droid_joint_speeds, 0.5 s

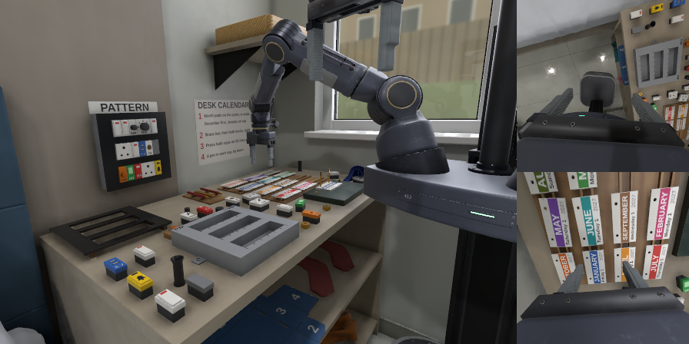R joints 38 46 -66 83 48 59 54, 167 -677 890, 0 1 -100, -31 95 1, 72. L joints -42 36 -5 73 -13 84 41, 445 -34 1147, 0 0 -100, 0 -100 0, 110. Torso joints 552. Base. Camera 777 249 1093, -53 -82 -21, -84 54 -3

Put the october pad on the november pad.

[0.38, 0.49, 0.15, -1.04, 0.09, 0.32, 0.49, 0.35, 0.00, 0.00, 0.00, 0.00, 0.00, 0.00, 0.00, 0.00, 0.000, 0.000, 0.000, 0.000]
